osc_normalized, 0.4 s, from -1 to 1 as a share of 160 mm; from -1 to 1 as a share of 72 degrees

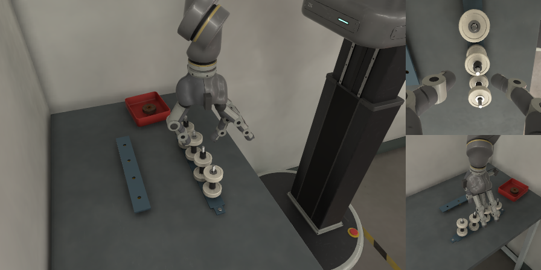R 513 96 146, 0 0 -100, -99 14 0, 48, tips 0 -37 175, 30 115 165, 0 35 178, -30 116 163. Base. Camera 725 641 629, -29 -72 -63, -94 35 2

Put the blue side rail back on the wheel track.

[0.266, -0.114, 0.015, -0.001, -0.003, -0.585, 0.33, 0.000, -0.003, 0.007, 0.000, 0.030, -0.023, 0.000, 0.000, 0.000, 0.000, 0.015, -0.012, 0.000, 0.000, 0.000]
